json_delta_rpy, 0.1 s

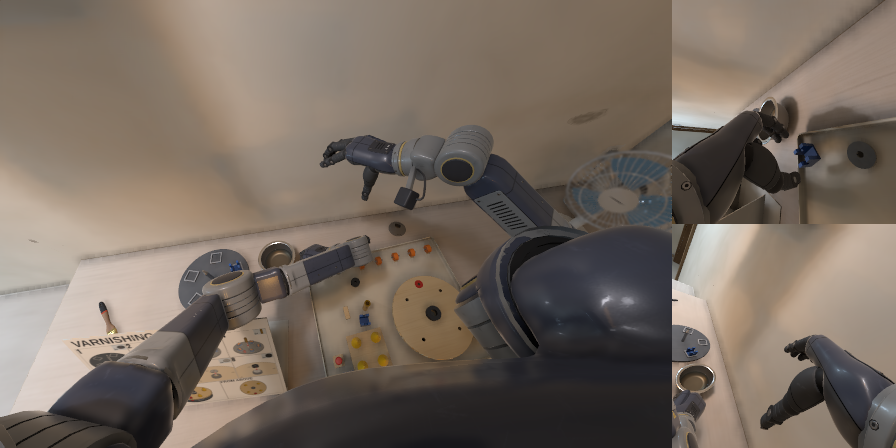R 431 -150 421, 32 27 -91, 70 58 42, 96, tips 15 -12 123, 21 106 124, 4 106 125, -13 107 122, -28 104 102. L 391 -36 69, -19 36 -91, -88 -48 0, 56, tips 14 -11 125, 24 -82 126, 6 -82 125, -10 -40 66, -21 -39 60. Base. Head -17 57. Camera 100 -24 786, 52 -16 -84, -30 -95 0

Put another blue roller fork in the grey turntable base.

{"right": {"position": {"x": 0.2, "y": 0.3, "z": 0.0}}, "left": {"position": {"x": 0.1, "y": 0.2, "z": -0.7}}}
